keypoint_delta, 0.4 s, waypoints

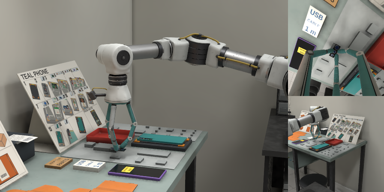R -83 437 1393, 0 100 0, 31 0 95, 13, tips 0 -15 199, 9 8 199, -9 8 199. Base. Camera 476, 0 19 98, 100 0 0

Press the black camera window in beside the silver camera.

R566492608500499496492502471t500507498i495495498m505495498 B500500500
